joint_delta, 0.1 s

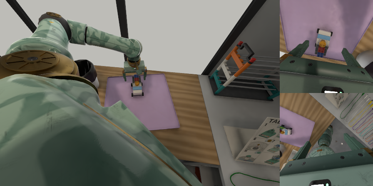R joints 128 34 -97 105 -98 116 -148, 391 -130 521, -1 0 -100, 0 -100 0, 110. L joints 75 77 -96 112 100 -82 114, 366 398 191, 0 0 -100, -79 61 0, 110. Torso joints 421. Base. Head 47 56. Camera 88 52 686, 38 41 -83, 73 -68 0

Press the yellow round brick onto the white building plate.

R500499500499500500500500 L521539510584515452559500 B500500500 E500500
